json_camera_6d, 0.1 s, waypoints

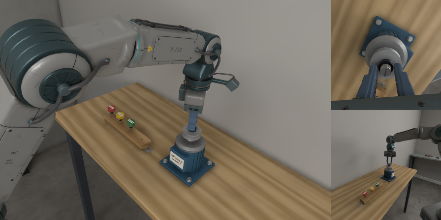R 79 37 687, -4 82 56, -23 54 -81, 26. Base. Camera 1437, 5 -83 -55
{"arm": {"position": [0.079, 0.037, 0.687], "rotation": [0.972, 0.162, -0.172, -0.233, 0.542, -0.808], "gripper": 0.026}, "base": [0.000, 0.000, 0.000]}

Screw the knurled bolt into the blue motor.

{"arm": {"position": [0.079, 0.037, 0.687], "rotation": [0.880, -0.242, 0.410, 0.474, 0.515, -0.714], "gripper": 0.026}, "base": [0.000, 0.000, -0.001]}
